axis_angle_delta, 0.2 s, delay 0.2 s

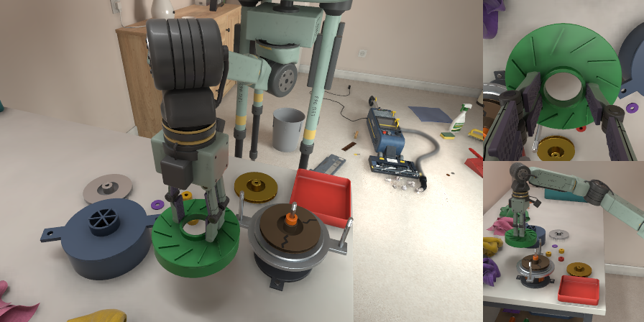R 833 26 153, 0 0 -100, -3 -100 0, 50. Base. Camera 1104 176 489, -77 -23 -59, -32 95 4

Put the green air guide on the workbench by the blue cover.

position: 0.8 -1.1 -9.1; rotation: 0.33 -0.94 0.13 0.3; gripper: 4.1
base: 0.0 0.0 0.0
